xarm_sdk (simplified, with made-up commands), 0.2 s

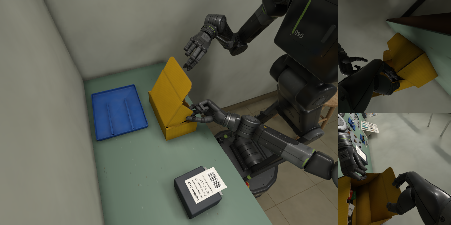R 444 -123 246, 71 18 -68, 29 80 52, 51, tips 15 14 124, 23 80 125, 6 79 125, -10 40 66, -22 40 59. L 481 19 115, 100 -5 4, 5 100 1, 0, tips 15 -37 124, 24 -50 125, 6 -52 124, -10 -43 56, -22 -41 51. Base. Camera 675 425 676, -17 -61 -77, -96 27 0
right.set_servo_cartesian([444.3, -123.5, 245.5, 142.9, 31.0, 138.8])
right.set_gripper_position(449)
right.move_thumb(14.6, 13.9, 124.2)
right.move_index(23.2, 79.6, 125.2)
right.move_middle(6.4, 79.4, 125.3)
right.move_ring(-9.8, 40.2, 66.1)
right.move_little(-21.7, 39.6, 59.4)
left.set_servo_cartesian([480.8, 19.3, 114.6, 20.1, 87.8, 17.0])
left.set_gripper_position(0)
left.move_thumb(14.6, -37.2, 124.1)
left.move_index(23.6, -50.5, 125.3)
left.move_middle(5.8, -51.7, 124.3)
left.move_ring(-10.0, -42.6, 55.8)
left.move_little(-21.5, -41.5, 50.9)
base.move(0.0, 0.0, 0.0)

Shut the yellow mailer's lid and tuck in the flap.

right.set_servo_cartesian([451.5, -108.7, 266.4, 140.1, 17.0, 131.8])
right.move_thumb(14.7, 14.0, 124.2)
right.move_index(23.3, 79.6, 125.2)
right.move_middle(6.4, 79.5, 125.2)
right.move_ring(-9.8, 40.4, 65.5)
right.move_little(-21.3, 39.5, 58.8)
left.set_servo_cartesian([481.1, 19.1, 114.3, 22.1, 87.7, 18.9])
left.move_thumb(16.6, -50.2, 119.6)
left.move_index(21.7, -44.7, 122.6)
left.move_middle(5.8, -48.1, 122.3)
left.move_ring(-10.0, -42.5, 55.8)
left.move_little(-20.8, -41.3, 51.1)
base.move(0.1, 0.0, 0.0)
